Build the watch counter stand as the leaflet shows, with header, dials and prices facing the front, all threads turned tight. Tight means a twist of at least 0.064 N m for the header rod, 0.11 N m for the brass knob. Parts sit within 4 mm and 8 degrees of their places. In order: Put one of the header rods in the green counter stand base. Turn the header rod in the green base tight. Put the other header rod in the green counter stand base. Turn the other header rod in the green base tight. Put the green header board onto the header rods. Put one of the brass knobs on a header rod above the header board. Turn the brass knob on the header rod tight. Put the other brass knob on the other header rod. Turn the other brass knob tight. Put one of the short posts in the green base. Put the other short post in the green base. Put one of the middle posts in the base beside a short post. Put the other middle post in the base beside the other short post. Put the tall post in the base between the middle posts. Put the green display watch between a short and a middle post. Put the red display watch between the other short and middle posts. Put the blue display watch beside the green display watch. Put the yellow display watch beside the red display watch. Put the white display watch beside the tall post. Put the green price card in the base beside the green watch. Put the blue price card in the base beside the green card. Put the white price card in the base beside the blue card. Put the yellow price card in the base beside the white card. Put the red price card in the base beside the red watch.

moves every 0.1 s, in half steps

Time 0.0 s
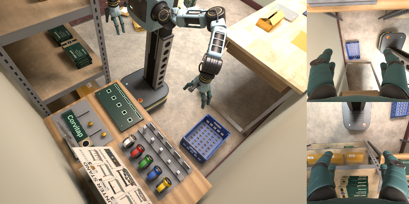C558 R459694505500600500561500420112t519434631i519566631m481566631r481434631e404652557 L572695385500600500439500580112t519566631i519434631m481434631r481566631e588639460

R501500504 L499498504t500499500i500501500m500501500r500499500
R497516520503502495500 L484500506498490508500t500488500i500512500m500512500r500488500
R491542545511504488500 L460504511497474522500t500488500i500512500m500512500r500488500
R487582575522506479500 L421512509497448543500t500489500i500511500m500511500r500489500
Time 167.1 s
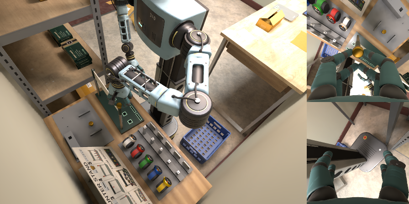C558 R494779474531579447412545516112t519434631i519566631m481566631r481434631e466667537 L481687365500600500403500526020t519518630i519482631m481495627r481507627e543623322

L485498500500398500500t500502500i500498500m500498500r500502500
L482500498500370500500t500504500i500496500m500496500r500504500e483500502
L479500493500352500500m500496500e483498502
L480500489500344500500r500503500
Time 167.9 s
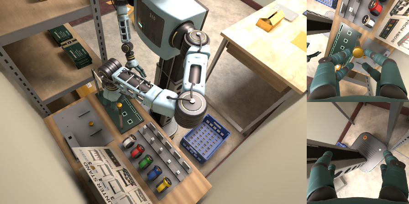C558 R494779474531579447412545516112t519434631i519566631m481566631r481434631e466668537 L475687362500600500468500405029t519523631i519477631m481481630r481519629e540625323

L504500476500340500500r500504501
L508500477500340500500m500497501r500503501
L514500479500338500500
L518500480500338500500e521500499
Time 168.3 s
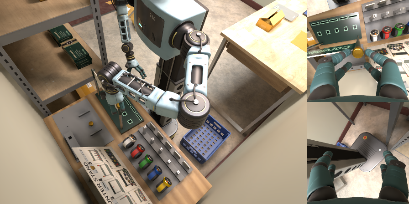C558 R494779474531579447412545516112t519434631i519566631m481566631r481434631e466668537 L475687359500600501543501410031t519523631i519477631m481477631r481523631e543625322

L522498485498340500500e528496497
L525498490498340500500e525496498
L526498496500340500500e523500500
L527500501500340500500e523502500
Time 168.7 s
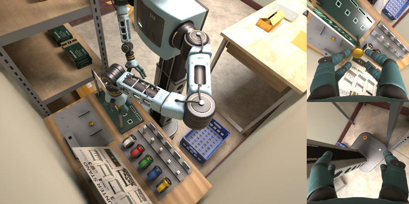C558 R494779474531579447412545516112t519434631i519566631m481566631r481434631e466667537 L479687356500600500599500488031t519523631i519477631m481477631r481523631e547625322

L527500507500340500500e518502501
L526500511500340500500
L522498518500340500500
L517498521500342500500t500496500i500505500m500505500r500496500
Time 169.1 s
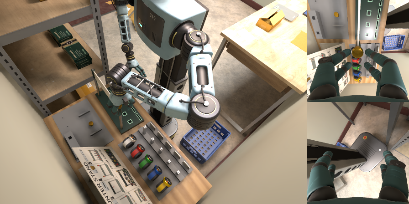C558 R494779474531579447412545516112t519434631i519566631m481566631r481434631e466667537 L483687357500600500573500569031t519523631i519477631m481477631r481523631e550625322

L514498520500358500500
L508500517500388500500t500496500i500505500m500505500r500495500
L504500507500450500500t500496500i500501500m500504500r500496500e498494500
L502500499500516500500t500498500i500504499m500504499
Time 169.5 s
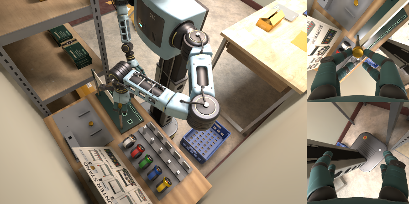C558 R494779474531579447412545516112t519434631i519566631m481566631r481434631e466667537 L484687360500600500516500599023t519519631i519480631m481482631r481519631e550626322

L499500489500578500500t500494498i500512496m500510496r500491497
L494500484500616500500t500490496i500519492m500516493r500484493
L488500482500638500500t500488495i500520492m500515493r500485493
L485500486500646500500t500487495i500521491m500512495r500489495
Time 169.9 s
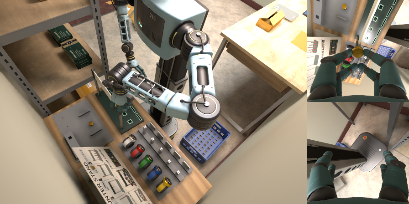C558 R494779474531579447412545516112t519434631i519566631m481566631r481434631e466668537 L483687358500600500562500578020t519518630i519482631m481494626r481507626e550626322

L482498489500648500500i500521492m500507498e488492499
L481498493500650500500
L478498498500650500500t500488496m500507497
L479498503500650500500
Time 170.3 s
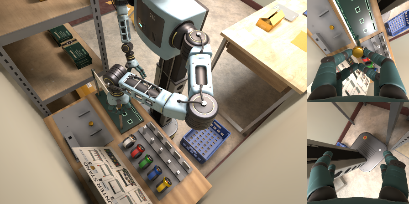C558 R494779474531579447412545516112t519434631i519566631m481566631r481434631e466667537 L480687356500600500598500518020t519518630i519482631m481495627r481507627e548625322

L480500507500650500500
L482500512500650500500e477496500
L483500516500650500500e477494500
L487500519500650500500e475494502
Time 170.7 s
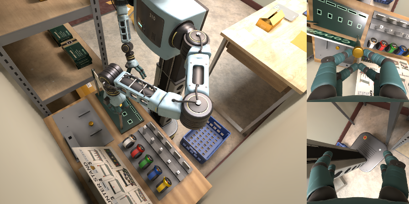C558 R494779474531579447412545516112t519434631i519566631m481566631r481434631e466667537 L477687357500600500580500440020t519518630i519482631m481495627r481507627e544625322

L492500523500650500500i500520492m500506497r500494498e477494502
L496500524500650500500
L502500525500650500500
L506500524500648500500
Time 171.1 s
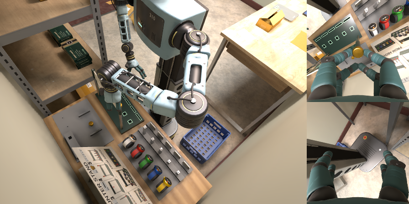C558 R494779474531579447412545516112t519434631i519566631m481566631r481434631e466667537 L475687360500600500511500401020t519518630i519482631m481495627r481507627e541624323

L509498521500632500500t500489497i500519493m500505498
L510498517500610500500r500495498
L510500511502572500500i500518493m500504498
L507500506502540500500t499489496i500516494r500496498
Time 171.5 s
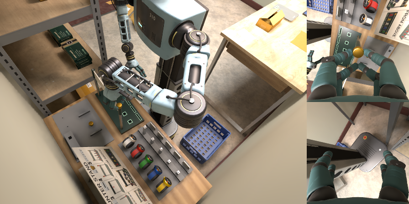C558 R494779474531579447412545516112t519434631i519566631m481566631r481434631e466667537 L476687364500600500440500420020t519518631i519483631m481495627r481507627e540625323

Lt499490497i500515495m500502499r500497499
Lt499491497i500513495m500501499r500498499
Lt499492497r500499499
Li500513496m500501500r500499500
L503500503500508502500t499486495i500522491m500509496r500491496
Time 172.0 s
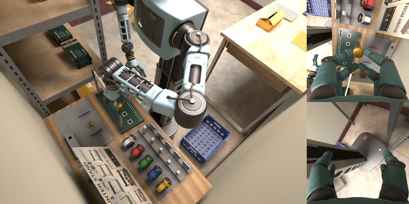C558 R494779474531579447412545516112t519434631i519566631m481566631r481434631e466667537 L476687364500600501435501424020t519519631i519483631m481494627r481508627e540625323

L503500503500520502500t499478490i500533482m500520488r500480488
L507500506500536500500t499475488i500536479m500523485r500477485
L509500506500550500500t499474487i501537478m500523484r500477484e500492500
L509500506500556500500t499475488r500477485
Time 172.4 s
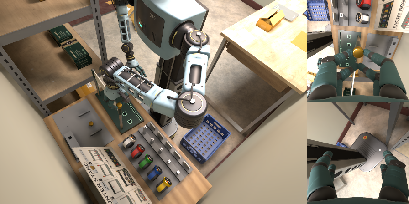C558 R494779474531579447412545516112t519434631i519566631m481566631r481434631e466667537 L476687364500600500424501435018t519518630i519483631m481496627r481506627e540625323

L509500506500554500500i501537478
L507500506500542502500
L505500503500526502500
L503500503
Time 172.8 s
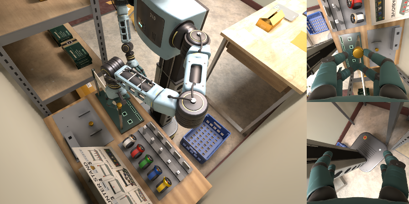C558 R494779474530579447412545516112t519434631i519566631m481566631r481434631e466667537 L477687365500600500411500454018t519518630i519483631m481496627r481506627e541624323

L503500503500506500500
hold
L501500502
L501500502500506500500
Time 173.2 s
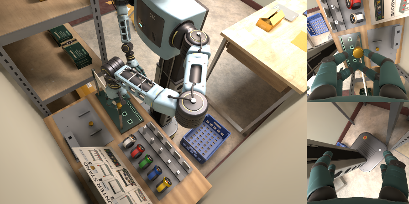C558 R494779474531579447412545516112t519434631i519566631m481566631r481434631e466667537 L478687365500600500410501457018t519518630i519483631m481496627r481506627e541624323

L505500503500522500500
L507500504500540502500
L511500505500554502500
L511500505500558502500i501537478
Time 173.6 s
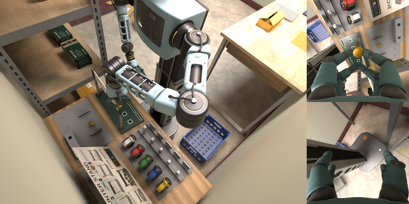C558 R494779474531579447412545516112t519434631i519566631m481566631r481434631e466667537 L478687365500600500404500472018t519518630i519483631m481496627r481506627e541624323

L510500502500544500500i501537478
Lt499481492i501529485m500518489r500482489
L504500501500512500500t500493498i500511496m500506497r500494497
Lt500501500i500499500m500499500r500501500
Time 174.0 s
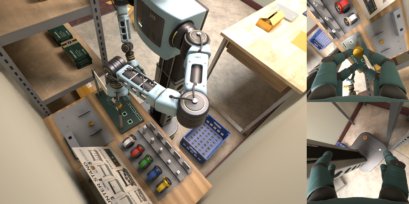C558 R494779474531579447412545516112t519434631i519566631m481566631r481434631e466667537 L479687365500600500401500489019t520518630i519483631m481496627r481506627e542624323

Lt499503500i500497500m500497500r500503500
Lt499505500i500495500m500495500r500504500
Lt499508500i500493500m500486502r500512502
Lm500485503r500514503
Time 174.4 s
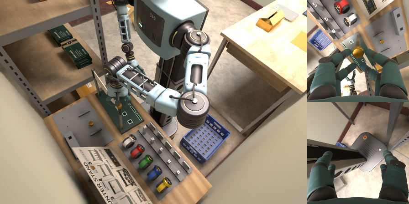C558 R494779474531579447412545516112t519434631i519566631m481566631r481434631e466667537 L479687365500600500400500491030t519524631i519478631m481489628r481512628e542624323

Lt499502501m500487503r500512503
Li500499500m500492502r500508502
Lm500495501
Lt500499500
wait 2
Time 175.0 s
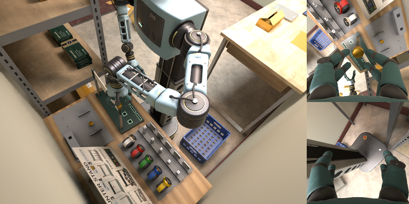C558 R494779474531579447412545516112t519434631i519566631m481566631r481434631e466667537 L479687365500600500400500491035t518526631i519474631m481475631r481525631e542624323

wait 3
Le498486500
Re504498501 Le496466501
Le493450502
Le490440506
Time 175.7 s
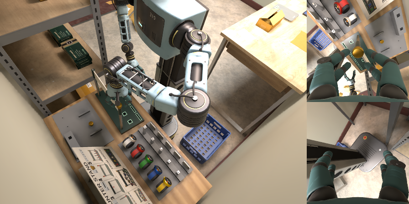C558 R494779474531579447412545516112t519434631i519566631m481566631r481434631e467667537 L479687365500600500400500491035t518526631i519474631m481475631r481525631e541620323

Le490440508
hold
hold
hold
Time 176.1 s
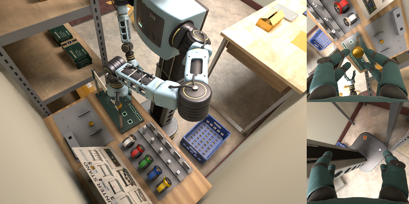C558 R494779474531579447412545516112t519434631i519566631m481566631r481434631e466667537 L479687366500600500400500491035t518526631i519474631m481475631r481525631e540613324

hold
hold
L502490500
L500480502500498500500
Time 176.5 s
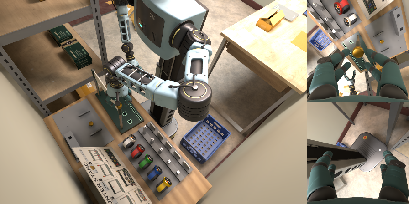C558 R494779474531579447412545516112t519434631i519566631m481566631r481434631e466667537 L479686365500600500400500491035t518526631i519474631m481475631r481525631e540613324

L491464504500490500500
L474458506500478502500t500503500i500498500m500497501r500503501e482474508
L443464506500456502500m500497500r500503500
L413480509499432504500t500502500r500503500
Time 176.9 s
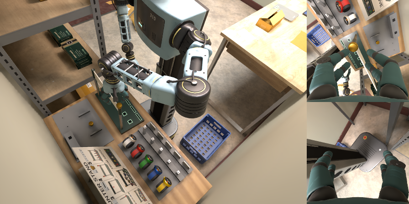C558 R494779474530579447412545516112t519434631i519566631m481566631r481434631e466668537 L474681366499600500403499476039t518528631i519473631m481473631r481527631e538609325

L388508509499406506500
L378540508498388510500m500499500e394508537
L386574504497376512500
L401600500497372514500
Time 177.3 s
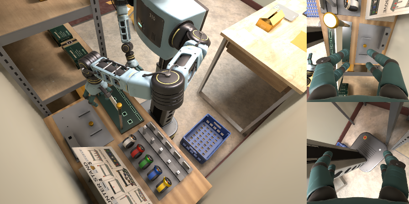C558 R494779474531579447412545516112t519434631i519566631m481566631r481434631e466668537 L455687367497600497434496425039t518528631i519472631m481472631r481528631e522610330

L419620496499370514500
L432630493500370516500e431564536
L440638491504370517500
L445640488504374517500
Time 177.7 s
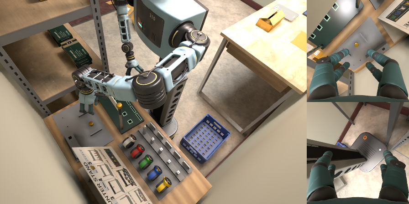C558 R494779474531579447412545516112t519434631i519566631m481566631r481434631e466668537 L443708366493600494499494400040t518528631i519472631m481472631r481528631e509620336

L452640488506384516500
L459636490506398516500
L469630490505422514500e468584545
L478618490504444509500
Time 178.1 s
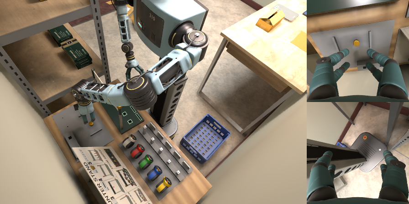C558 R494779474531579447412545516112t519434631i519566631m481566631r481434631e466668537 L436727365491599493547498412040t518528631i519472631m481472631r481528631e503634343

L487594493
L493568494501484504500
L499540496
hold
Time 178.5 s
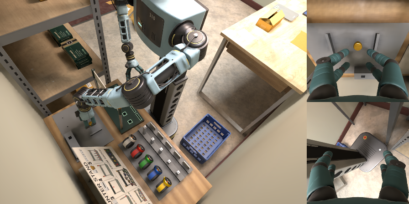C558 R494779474531579447412545516112t519434631i519566631m481566631r481434631e467667537 L434740364489599492559500420040t518528631i519472631m481472631r481528631e500642348

hold
hold
hold
L502506500
L500516498t500499500i500501500r500499500
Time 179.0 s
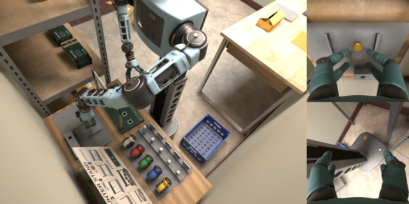C558 R494779474531579447412545516112t519434631i519566631m481566631r481434631e467667537 L434740363489599492560500420040t518528631i519472631m481472631r481528631e501643348

L499530498t500494499i500508499m500507499r500492499
L499540498t500497500i500502500m500503500r500497500
L498540500500502502500t500493498i500510497m500510498r500490498
L499532498t500496500i500505500m500504500r500496500
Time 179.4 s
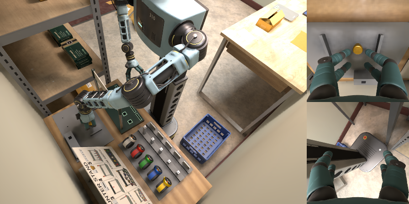C558 R494779474531579447412545516112t519434631i519566631m481566631r481434631e467667537 L433746363489599492559500420030t518523631i519477631m481477630r481523631e500647351

L500520500t500496501m500503501r500496501
L500510500t500497501i500502501m500502501r500497501
Lt500496500i500504500m500503500r500496500
L502502499t500500499i500499500m500504500r500496500
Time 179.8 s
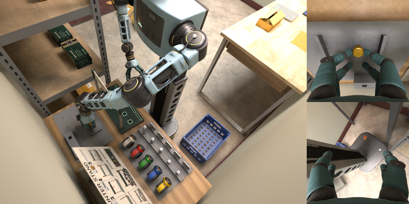C558 R494779474531579447412545516112t519434631i519566631m481566631r481434631e467667537 L433749363488599492559500419022t518519631i519481631m481481631r481518631e500649353

Lt500495498i500507498m500506498r500493498
Lt500485494i500521491m500519492r500481491
Lt500477490i500533482m500530483r500470482
Lt500476488i500535479m500528483r500473482
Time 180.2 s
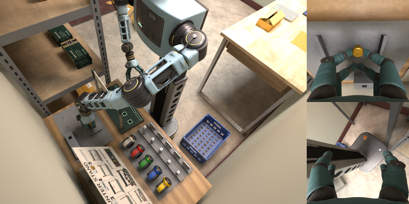C558 R494779474531579447412545516112t519434631i519566631m481566631r481434631e467667537 L433749363488599492559500419018t518517630i519483630m481494626r481505626e500650353

L502490500t500477490i500534481m500520488r500480488
L502476500t500479491i500533482m500519489r500481489
L502444500m500518489r500482489
L502408499t500480491i500532483r500483489e504434460
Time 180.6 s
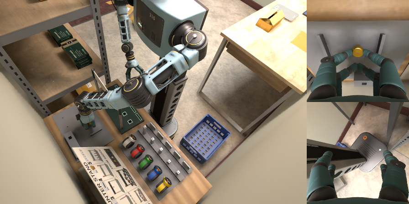C558 R494779474531579447412545516112t519434631i519566631m481566631r481434631e467667537 L433746363488599492559500419018t518517630i519483630m481494626r481504626e500648351

L502372500t500480492i500531484m500517490r500483490
L504350501t500481492i500530484r500484490
L505342512
L506342524i500530485m500516491r500485491e512410470
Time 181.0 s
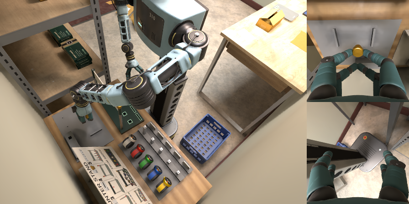C558 R494779474531579447412545516112t519434631i519566631m481566631r481434631e467667537 L433725363488599492559501419018t518517630i519483630m481494626r481504626e502634343

L507348545i500529485e506416483
L508356566t500482493m500515492r500485492e499422498
L511364587e489428512
L513372602e482436522
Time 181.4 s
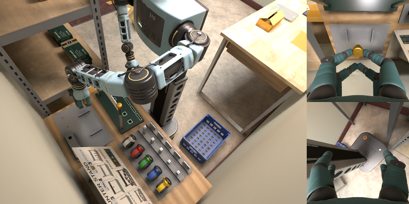C558 R494779474531579447412545516112t519434631i519566631m481566631r481434631e467667537 L433704370488599492559501419018t518517630i519483630m481494627r481504626e503620341

L514386615e472440536
L515406628500500498500t500483493i500528486m500514492r500487492
L517428636i500527487m500514493
L518450641m500513493r500487493
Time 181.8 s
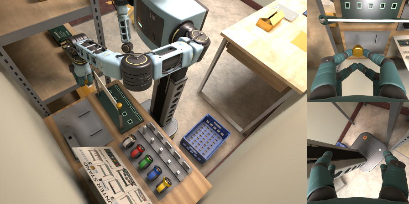C558 R494779474531579447412545516112t519434631i519566631m481566631r481434631e467667537 L435685391488599492559500419018t518517630i519483630m481493627r481504626e498612348

L518468626t500484494r500488493
L514480600
L510490565
L508494533
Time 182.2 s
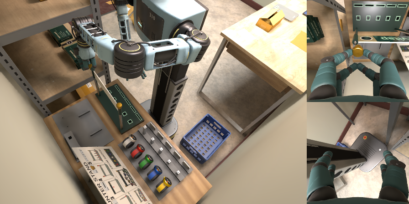C558 R494779475531579447412545516112t519434631i519566631m481566631r481434631e466667537 L437681408489599491559500419018t518517630i519483630m481493627r481504626e492610357

hold
hold
hold
hold
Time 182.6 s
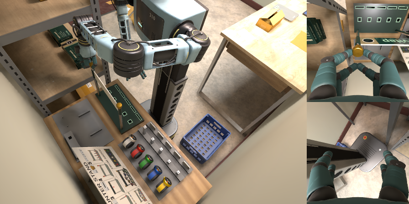C558 R494779474531579447412545516112t519434631i519566631m481566631r481434631e466667537 L438681410489599492559500419018t518517630i519483630m481493627r481504626e492610357

L502500500
L502504500
L500510500502500499500
L500516498
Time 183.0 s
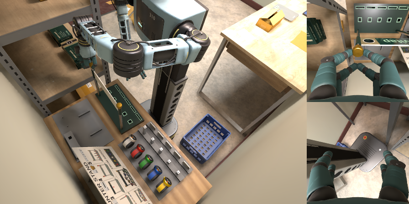C558 R494779475531579447412545516112t519434631i519566631m481566631r481434631e466667537 L437682411489599492559500419018t518517630i519483630m481493627r481504626e492611358

L500518498
L500518498
L502514499e497500505
L502510500
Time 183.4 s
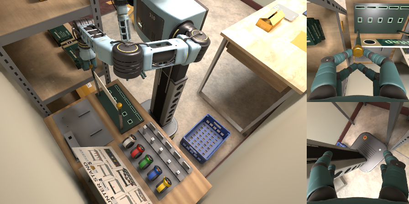C558 R494779474531579447412545516112t519434631i519566631m481566631r481434631e466667537 L437685410490599493559500419018t518517630i519483630m481493627r481504626e491613358

L502506500
Li500525488m500512494r500489494
hold
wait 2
L502502500500502500500
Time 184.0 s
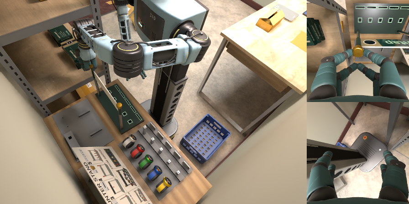C558 R494779474531579447412545516112t519434631i519566631m481566631r481434631e467667537 L437685411490599493559500419018t518517630i519483630m481493627r481504627e491612358

L501502502500512498500
L499504504499526496500t500485495i499524489m500511495r500490495
L498504510500552494500t500487496i499522491m500509496r500492496
L497504514499576489500t500488496i499520492m500507497r500494497
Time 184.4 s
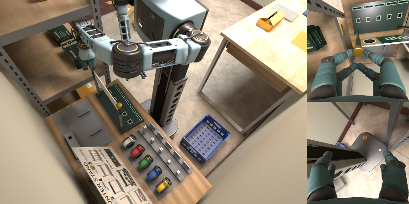C558 R494779474531579447412545516112t519434631i519566631m481566631r481434631e467667537 L437685411491599494549499413019t518518631i519483630m481493627r481505627e491613359

L496506517501598488500t500489496i499518492m500506497r500495497
L497506520501612486500t500489497i499517493m500504498r500496498e490520514
L501506521503622486500t501490497i499516494r500497498e490520514
L505506522503628488500i499515494e490516516
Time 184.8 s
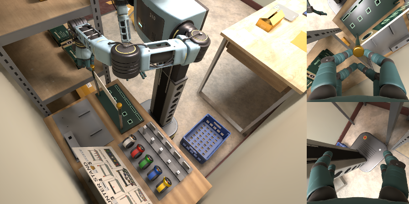C558 R494779474531579447412545516112t519434631i519566631m481566631r481434631e466668537 L436686414497600499485498401019t519519631i519483630m481493627r481505627e489616360

L511504523502636492500i499515494m500504498e493514511
L515504522501642496500i499515494e494514509
L520504519500646498500e497512503
L525504517500648498500e500508498
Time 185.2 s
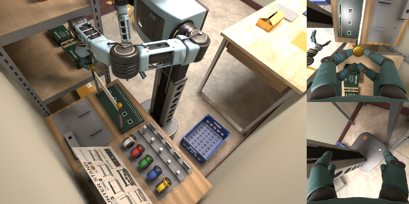C558 R494779474531579447412545516112t519434631i519566631m481566631r481434631e467667537 L438686418500600500421500439019t519518631i519483630m481493627r481506627e489618362

L528504511500648500500e504506491
L529504507500648500500t499489497i500517494m500505498r500495498e505506489
L528504503502644500500e508504484
L527502499500634498500
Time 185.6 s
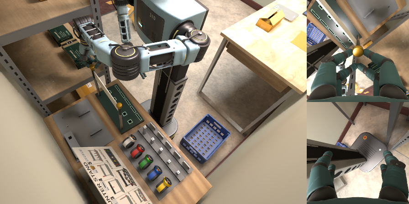C558 R494779474531579447412545516112t519434631i519566631m481566631r481434631e467667537 L442686419500600500401500514019t519518631i519483630m481493627r481505627e489618360

L521502497500608498500
L517504496500580500500t500491497i500517493m500503498r500497498
L511504499502548500500i500516494m500503499r500498499
Lt500492497i500515494m500502499
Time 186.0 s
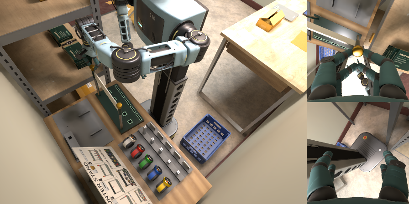C558 R494779474531579447412545516112t519434631i519566631m481566631r481434631e466668537 L444686418500600500416500554019t519517631i519482631m481493627r481506627e490619358

Lt500492498
hold
Li500516494m500503499r500497499
hold
L502502500500486498500t500496499i500508498m500502500r500498500
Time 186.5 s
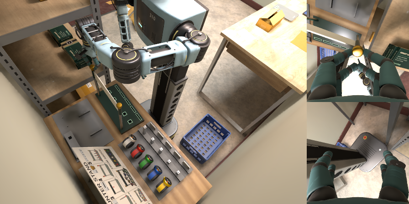C558 R494779474531579447412545516112t519434631i519566631m481566631r481434631e466668537 L444686418499600500417500556019t519517631i519482630m481493627r481506627e490619358

L496500501500458498500t500500499i500500499m500500499r500500499
L489500501500424498500t500502500i500498500m500498500r500502500e496496509
L483500502500390500500t500504500i500496500m500496500r500504500e495494511
L482498499500368500500t500506500i500495500m500491501r500510501e492496515
